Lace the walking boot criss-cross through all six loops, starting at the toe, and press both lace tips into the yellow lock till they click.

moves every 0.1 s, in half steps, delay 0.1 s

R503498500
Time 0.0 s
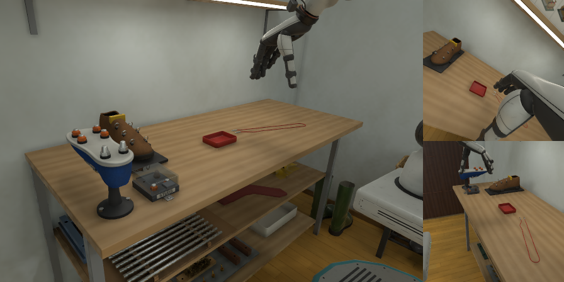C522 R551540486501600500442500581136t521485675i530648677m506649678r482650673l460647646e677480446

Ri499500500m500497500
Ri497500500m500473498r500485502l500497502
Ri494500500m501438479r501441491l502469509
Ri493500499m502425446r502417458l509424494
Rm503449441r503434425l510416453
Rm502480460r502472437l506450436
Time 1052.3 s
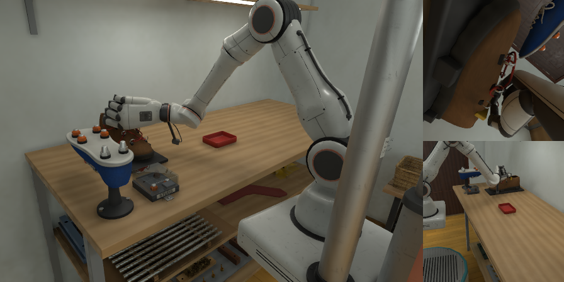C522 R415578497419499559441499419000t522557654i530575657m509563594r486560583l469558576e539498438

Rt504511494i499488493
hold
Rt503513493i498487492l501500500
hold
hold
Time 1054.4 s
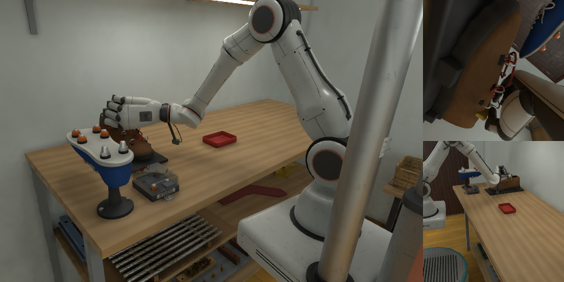C522 R416578497419500559441500419005t524547655i525585657m509562605r486557593l470555585e539497437

R515494489t500502500
R513494491
R513496494
hold
hold
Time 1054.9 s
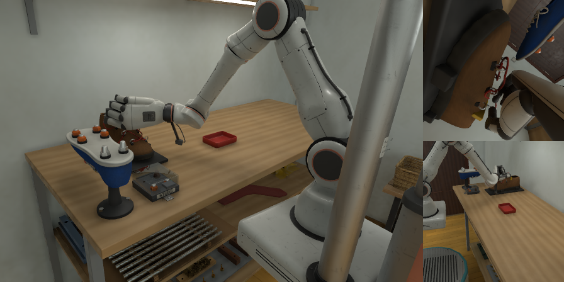C522 R419578495419500559441500419003t524549655i525585657m509562605r486557593l470555585e541496436

hold
R499496501
R494496503
R491494505
R491494508
R493496507
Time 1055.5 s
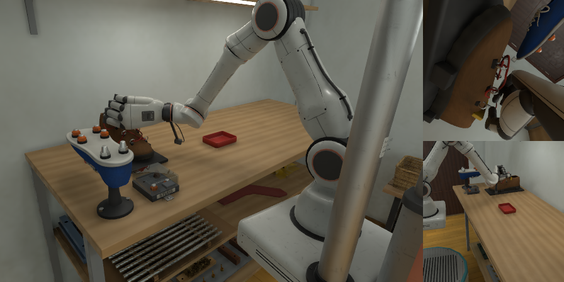C522 R417577496419499559441500419003t524549655i525585657m509562605r486557593l470555585e540496437

R496498504
R497496503
hold
R501498501
hold
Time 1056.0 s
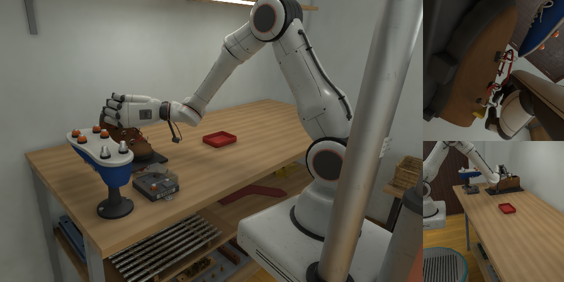C522 R415577497419499559441500419003t524549655i525585657m509562605r486557593l470555585e540497437

Rt500505500i501495500
hold
Ri501495500
R501498499t500504500i500495500
Ri500495500
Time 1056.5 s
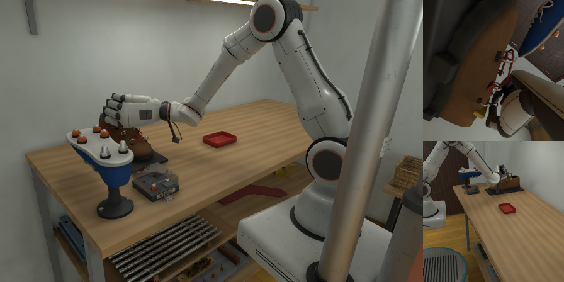C522 R415577497419499559441500419000t524554655i526578657m509562605r486557593l470555585e539497437

Rt500499499i500495499
Rt500502498i500497498
Rt501505497i501496497m500500497r500500498l500501498
Rm500500496r500501496l500500497
Rm500500496l500500496
